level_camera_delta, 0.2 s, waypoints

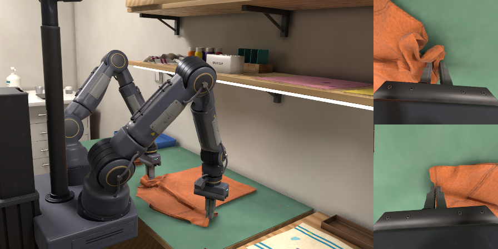R 103 588 1067, 0 100 0, -90 0 44, 2. L -138 601 1379, 5 100 -7, -59 9 80, 17. Base. Camera 615, 1 24 97, 100 -4 0

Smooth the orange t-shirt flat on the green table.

R500500500500500500498 L500502500500500500493 B500500500
